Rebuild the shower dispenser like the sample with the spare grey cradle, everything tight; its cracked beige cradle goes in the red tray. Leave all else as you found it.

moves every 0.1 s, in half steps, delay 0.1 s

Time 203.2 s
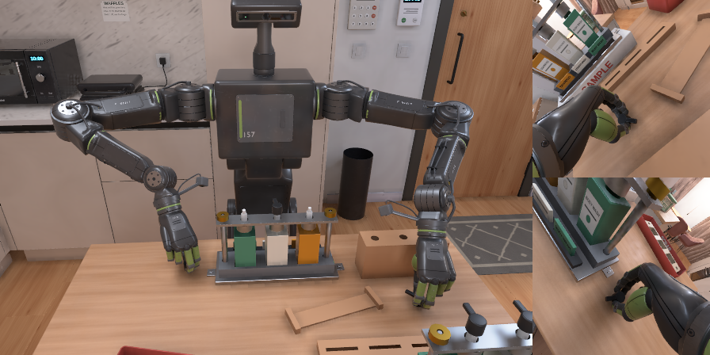C528 R449661438499600500551500414015t515530624i524560625m506561625r490541558l479540553e371586490 L585661410500600500512500599014t515469624i524440625m507438625r490460559l479460554e622589498

Rt500513497m499493498r499501499l500501498
R499498502t500512497r499501499
R499494502m500493497 L499496502r499499499l500499499
R499488502r500501499 L499488502
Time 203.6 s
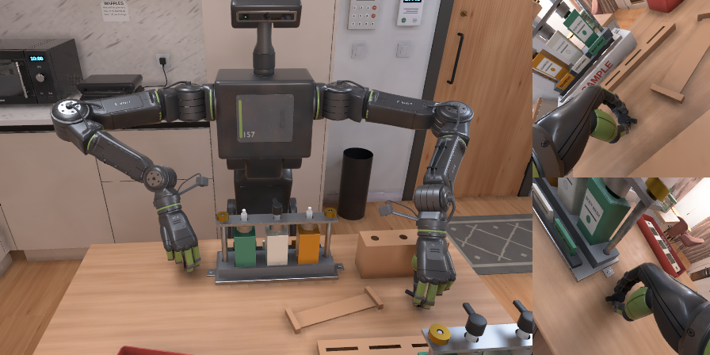C528 R449661438499600500551500414015t515530624i524560625m506561626r490542557l478541551e371586491 L585661411500600500512500599014t515469624i524440625m507438625r490459557l479460552e622589498

R499474502 L499472502
R501456503500498500500r500501499 L496456505500502500500r500498499l500499499
R504432500500490500500 L480436512500512500500
R508414495500482500500e499462508 L461422519500524500500e506470507
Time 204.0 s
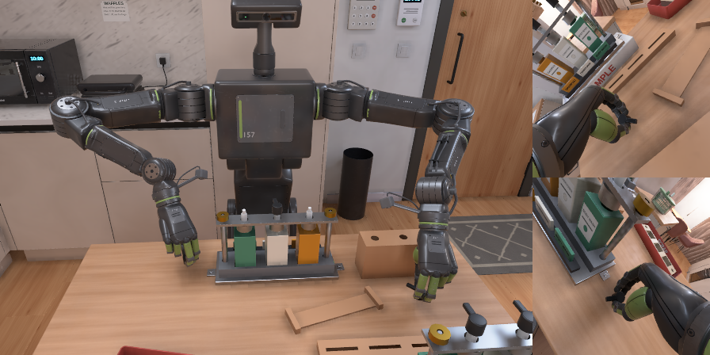C528 R449652438499600500554500416015t515530624i524560625m507561625r490543556l478541551e370582493 L583652411500600500516500599014t515469624i524440625m507438625r490457556l478458551e623586500

R513402494500476500500e503456503 L445420526500530500500
R518398492501476498500e504458500 L435422529500532500500
R527398491501476498500e513458488 L428426532500532500500
R535402492500474500500i499496499 L422432534500532500500
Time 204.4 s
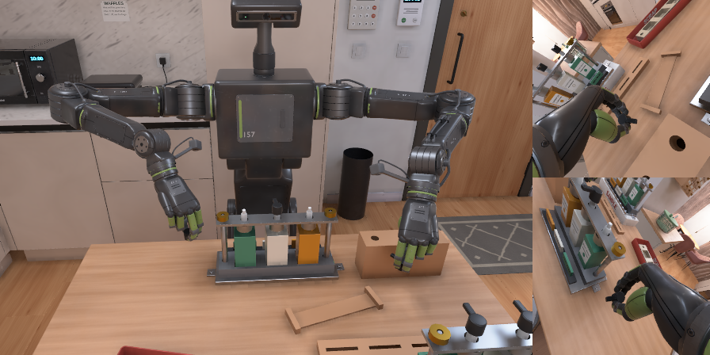C528 R452633437500600500566500425015t515530624i524560625m507561625r490543556l478541551e370575493 L571637416500600499536501593014t515469624i524440625m507438625r490457556l478458551e623581501

R547408490500474500500 L420436536500532500500
R560418489502476501500 L419438537500532500500
R577440489502476501500 L419442537502530501500
R589460487501476498500e561464436 L415446538502532501500
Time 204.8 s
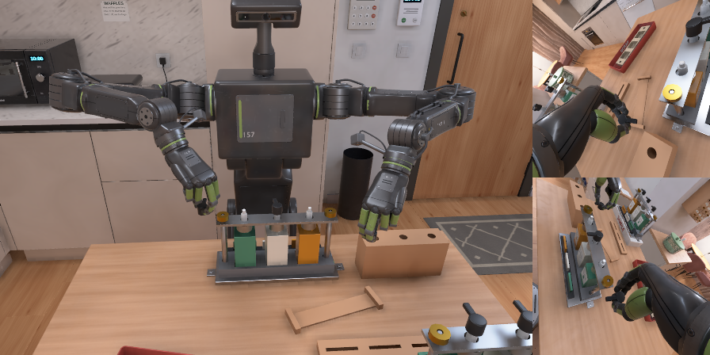C528 R464614434499600500579501439015t515530624i524560625m507561625r490543556l478541551e376566486 L554624424500600499557500582014t515469624i524440625m507438625r490457556l478458551e621577498

R580484488501480498500t500513496i499495498e560472444 L415450538500532500500
R564500490500484500500t500512497e550488455 L415454538500530500500
R536504497 L422464536500526500500
R510500502499498497500i499496499 L437474529500522500500
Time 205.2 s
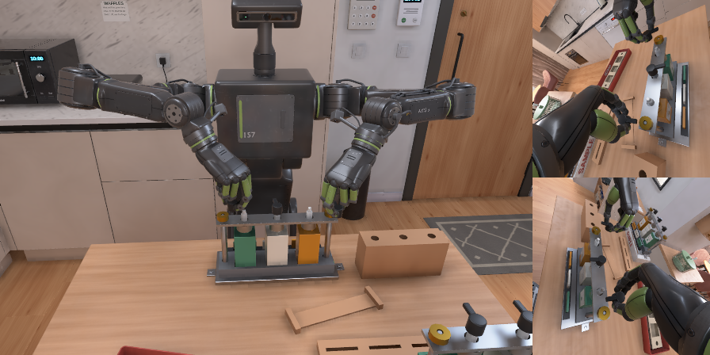C528 R481612431499600501587502451015t515530624i524560625m507561625r490543556l478541551e390560473 L533613432500600499576500565014t515469624i524440625m507438625r490457556l478458551e615571489

L463486518e487486484
L486494508
L499498502502500501500
hold
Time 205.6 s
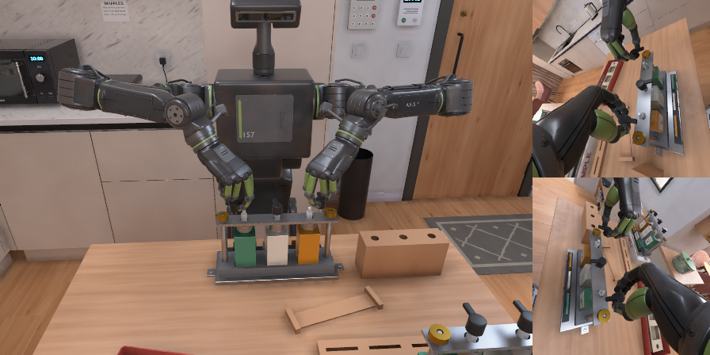C528 R480611431500600500587500451015t515530624i523560625m507561625r490543556l478541551e390561473 L528611434500600500579500561014t515469624i524440625m507438625r490457556l478458551e613569486

hold
hold
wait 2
R499498502
hold
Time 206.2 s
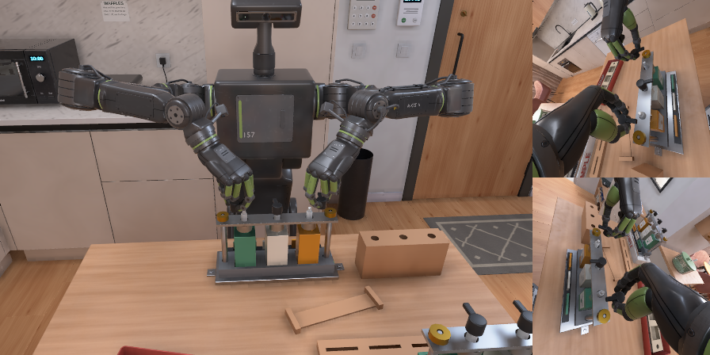C528 R480612431500600500587500451015t515530624i523560625m507561625r490543556l478541551e390561473 L529611434500600500579500561014t515469624i524440625m507438625r490457556l478458551e613569486

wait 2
R508502514500502500500t501517494i499493498m499491496 L489502513499498502500t503476491i498511496m499512494
R516508525499504502500t501519494m499490496 L479508522499496502500t503475490m499513494
R517508528499506502500t501520494i499491498m499489496 L477510526502494501500t503474490i498512496m499514494
R517508524500506500500 L481508523
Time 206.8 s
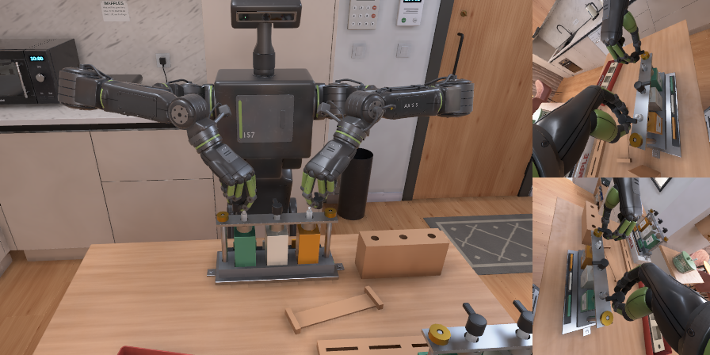C528 R482613433499600500586501450015t515531624i524560625m506561625r490543556l478541551e390560473 L526613436499600500578500562013t516468624i524440625m507439625r490457556l478458551e613569486

R511506515 L485506516500498500500
R506506507t501516495i498493497m500490496 L491506507
R503506503t500512496i499495498m500492497 L495506502t502477491i497511496
R502506501t500509497i499497498m500493497 L498506499t502478492i497510496m499513494
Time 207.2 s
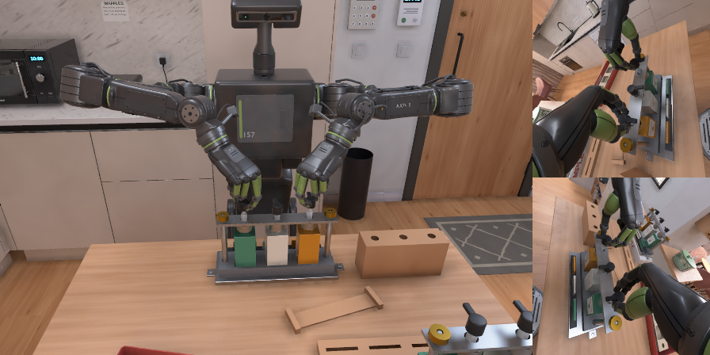C528 R485615436499600500585501448014t515531624i524559625m506561626r490543556l478541551e392559472 L523615439499600501577500564013t516468624i525441625m507439625r490457556l478458551e611569485

R500504500t500508498i499497499m500494498 L498504499t502480493i498509497m499512495
R500504500t500509497 L498504499m499511495
R500508500t501514496i499495499m500492497 L499508502t501480493
R499510502t501520493i499492497m500489495 L499510502t501481493
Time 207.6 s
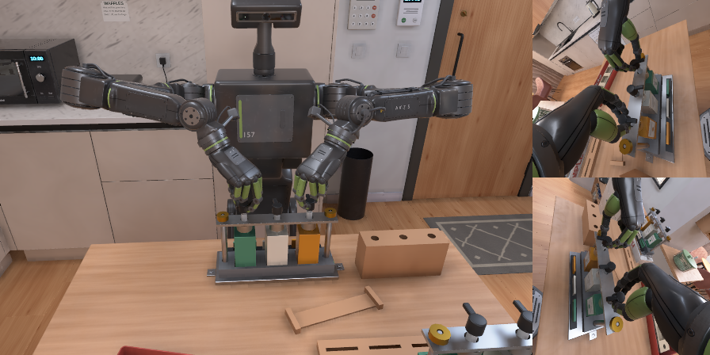C528 R485615436500600500585500448015t514530624i524559625m506561626r490543556l478541551e392560471 L523616439499600500577500564013t516468624i524441625m506439625r490457556l478458551e611570484

R497512501t502524491i498490496m499487493 L501512503
R497514501t503527490i498488496m499485493 L502512501t501479493
R499516502 L500512500t502475491i497511496m499513495
R499514502t503527489 L500514500t502474490
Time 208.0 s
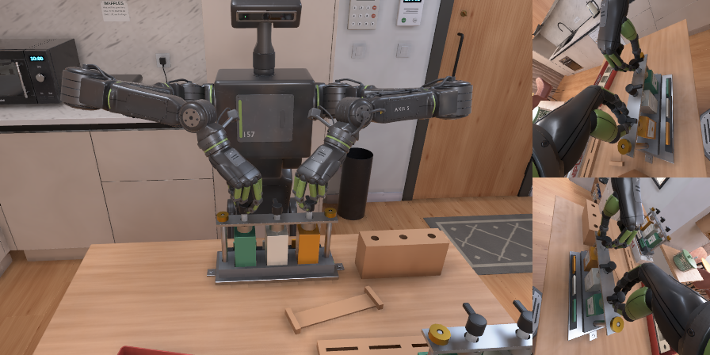C528 R485616436500600500585500448014t514531624i524559625m506560625r490543556l478541551e392560471 L523616439499600500577501564013t516469624i524441625m506439625r490457556l478458551e611570484

Rt503527490 Li497512496
Rt502524491i498491496m500488494 L502512501
Rt502522493i498492497m500488495
Rt502519494i498493498m500490496
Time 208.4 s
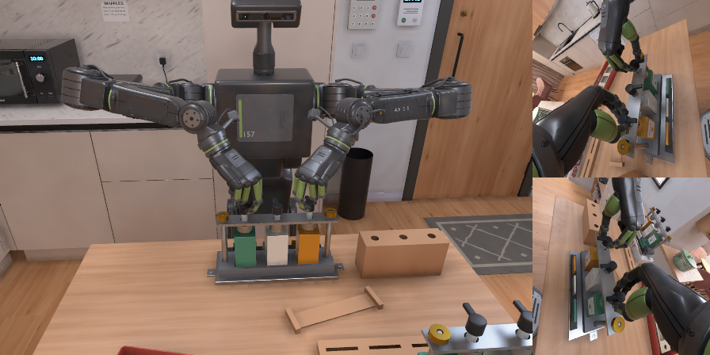C528 R485617436500600500585500447014t514531624i524558625m506560625r490543556l478541551e392560471 L523617439499600500577501564013t516469624i523441625m505440625r490457556l478458551e611570484

Rt502518494i498494498 Lt501476491i498511496m500511495
Rt501517495m499491497 Lt501477492i499510496
R497510501t501515496i498494498 L502510501t500479493m500510496
R497504501t502519494i498493497m500490496 L502504501i499509497
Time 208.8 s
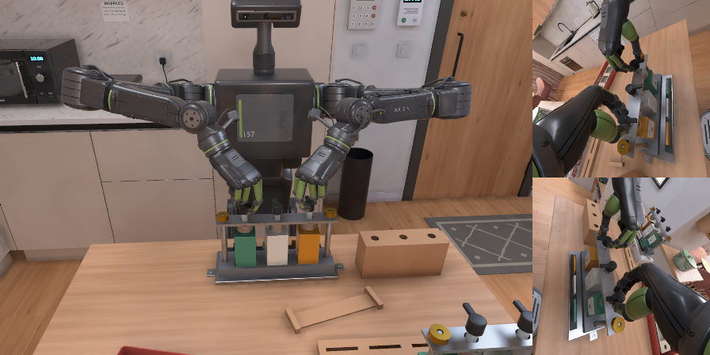C528 R485617436500600500585500447014t515530624i524559625m506561625r490543556l478541551e392560471 L523617439499600500577501564013t516469624i524441625m505440625r490457556l478458551e611570484

R497496501t502522492i498492497m500489495 L502496501i498508497
R497494501t502524492i498491497m500488495 L502492501t500480493
R499492502t503526490i498489496m499487494 L499492502
Rt502519493i499492497m499489495 L499492504t500482494i498508497m500509496
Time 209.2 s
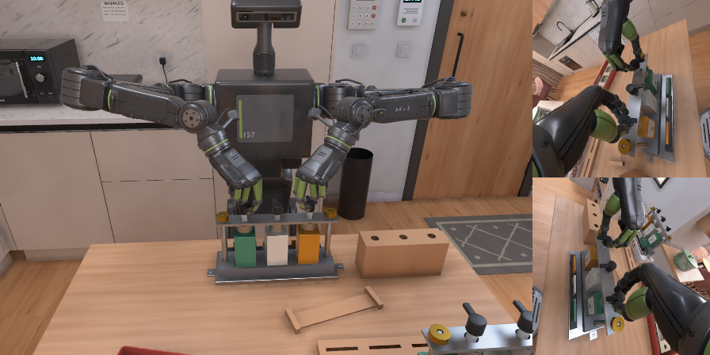C528 R485616436499600501585501448014t515531624i523559625m506561626r490543556l478541551e392560471 L523616438499600501577500564013t516468624i524441625m505439625r490457556l478458551e611570484

Rt501517495i499493498m499490496
Ri499492497m500489495 Lt500483494
Rt501518494
hold
